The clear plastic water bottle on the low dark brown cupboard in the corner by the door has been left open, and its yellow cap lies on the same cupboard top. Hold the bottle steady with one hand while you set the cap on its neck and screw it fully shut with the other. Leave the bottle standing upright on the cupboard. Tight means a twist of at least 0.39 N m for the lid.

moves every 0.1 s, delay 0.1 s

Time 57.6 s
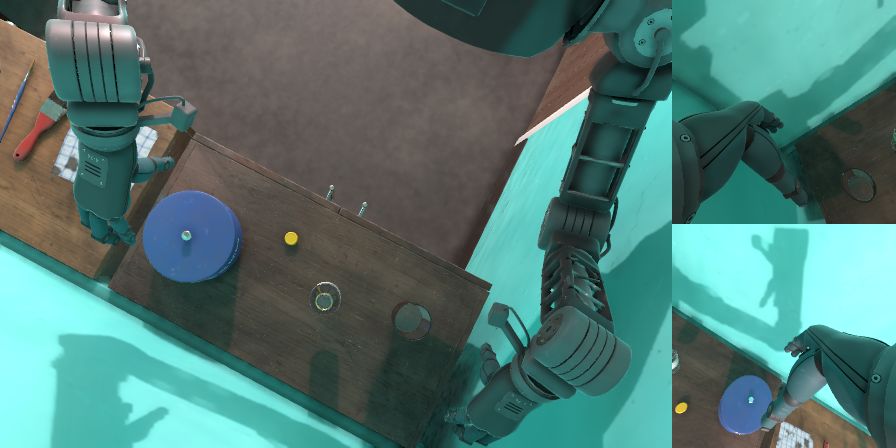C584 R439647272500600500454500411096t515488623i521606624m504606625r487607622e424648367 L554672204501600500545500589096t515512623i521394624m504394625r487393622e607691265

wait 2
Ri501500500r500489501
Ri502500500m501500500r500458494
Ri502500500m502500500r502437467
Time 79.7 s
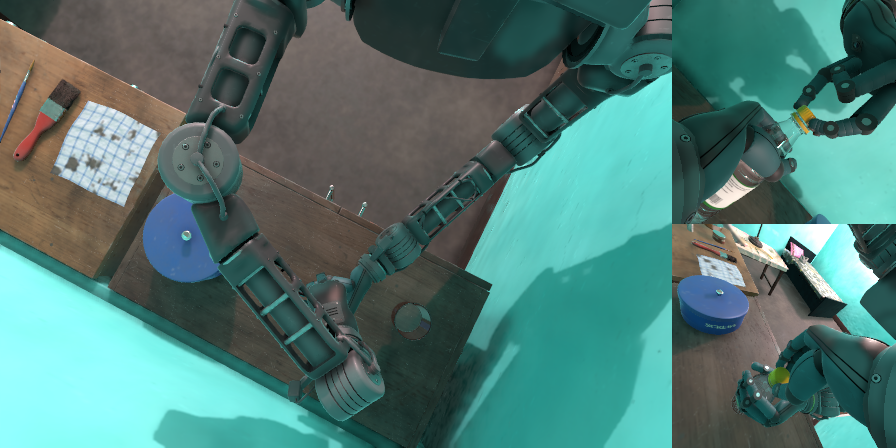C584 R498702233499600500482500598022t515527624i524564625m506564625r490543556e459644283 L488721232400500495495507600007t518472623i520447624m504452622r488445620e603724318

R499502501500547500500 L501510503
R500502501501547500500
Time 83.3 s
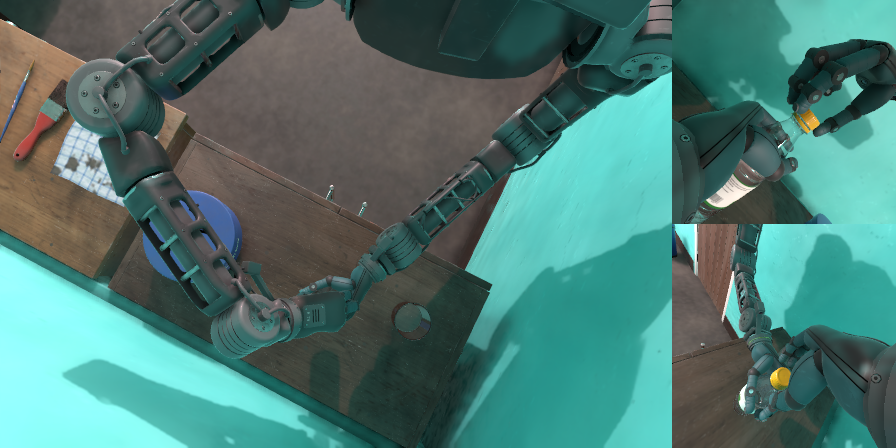C584 R498703234499600501600501505051t514514624i524579625m506579625r490541566e429647306 L488722232400500495495507600007t520472623i523447625m505452622r488444621e603724318

R500491502 L501509502t500499500i500501500r500501500
R499485502 L501507502t500502500i500498500m500498500r500498500
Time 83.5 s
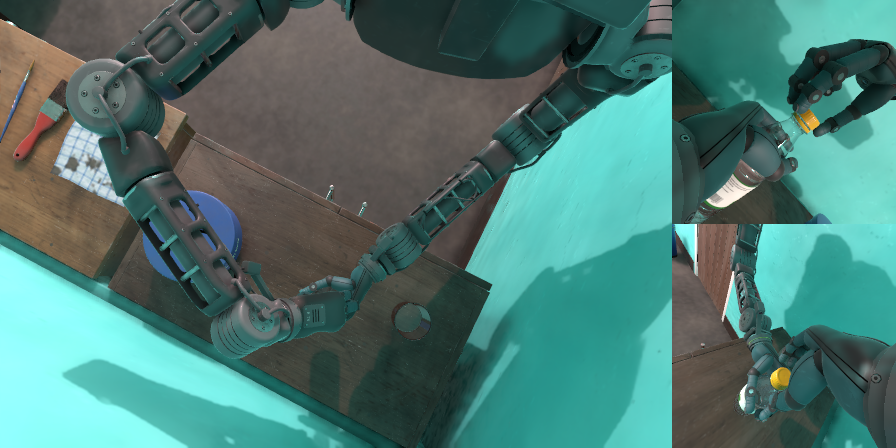C584 R498702234499600501600501505054t515512624i524581625m506581625r490541566e429647306 L488722232400500495495507600008t520472623i523447625m505452622r488444621e603724318

R498481503 L501506502t499504500i501497500m500496500r500496500
R493478507 L502504502t497507500i501487499m500483502r500489500
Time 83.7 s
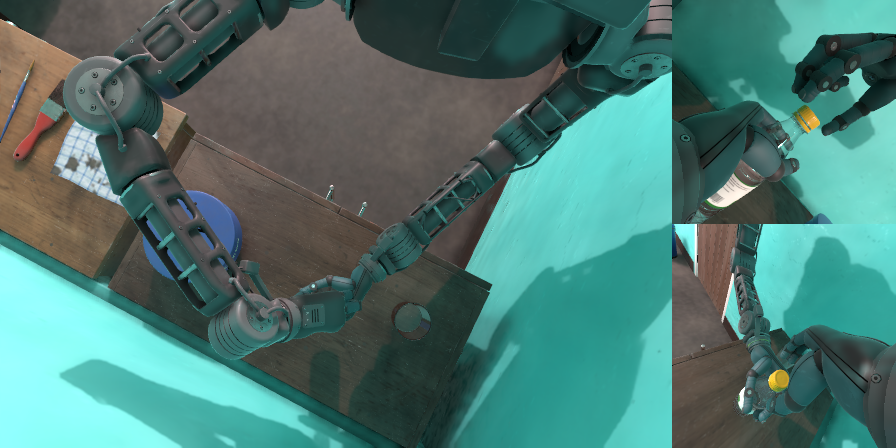C584 R498700234499600501600501505068t515506624i524589625m506588625r490541566e429645306 L489722232400501495495507600012t521475623i523444626m505452622r488444621e603724318

R489479512 L503501502t495521500i501473499m500469502r500478500
R486482515 L504499501t494535499i499459498m500460503r500472501
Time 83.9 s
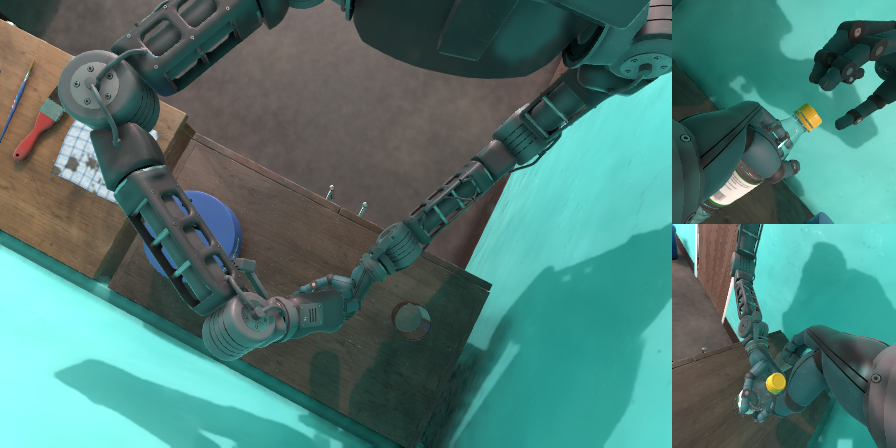C584 R497695236499600501600501505069t515505624i524589625m506589625r490541566e428644307 L489723233400501495495506600020t520478623i524440625m505446622r488439621e603724318

R486484514 L505498501t497528500i498465500m500461502r500463501
R488487511 L510497501t499516499i497479500m500474501r500475501
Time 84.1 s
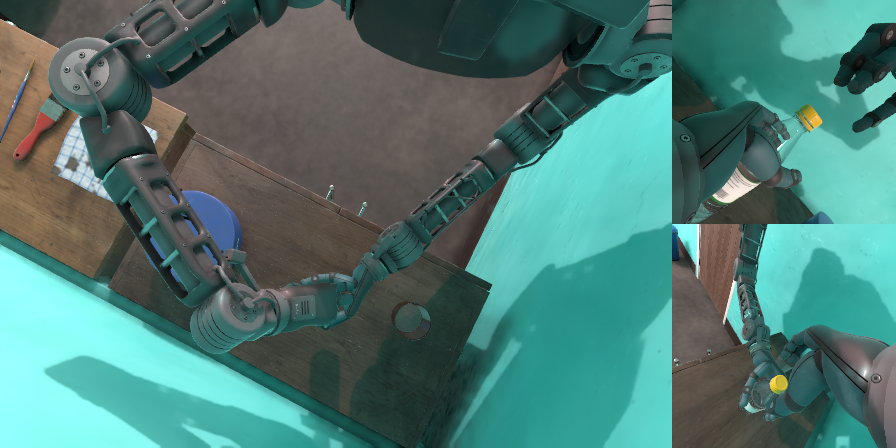C584 R494691239499600501600501505069t515505624i524589625m506589625r490541566e425642311 L490723233400500495495506600062t517496624i524417625m505421625r488422622e604724319

R491490509 L517496501t500505499i498494500m500486499r500486499
R494493506 L526493502i499498499r500494499
